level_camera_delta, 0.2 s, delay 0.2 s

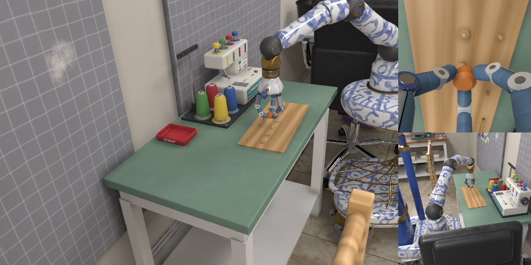R 200 652 1232, -1 100 -1, -60 0 80, 22, tips 0 -19 146, 16 10 146, -17 10 146. Base. Camera 1470, -5 50 87, 100 10 0

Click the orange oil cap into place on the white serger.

R500469600501489499485t500514494i483490490m517490491 B500500500
